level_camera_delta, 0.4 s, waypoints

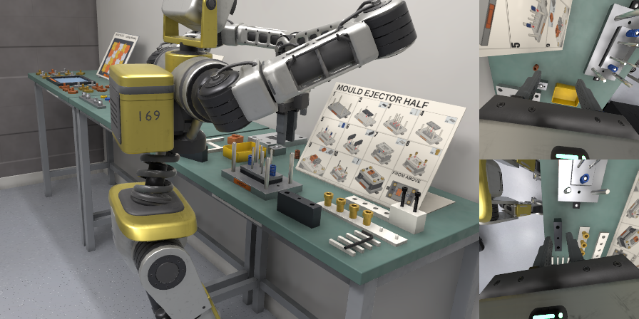R 123 302 1085, 0 100 1, 64 -1 77, 28. L 179 312 1408, 0 100 0, -82 0 -58, 68. Base. Camera 488, 1 32 95, 100 -4 0

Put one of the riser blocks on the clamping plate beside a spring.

R501509497499500500500 L500500500500500500500 B500500500
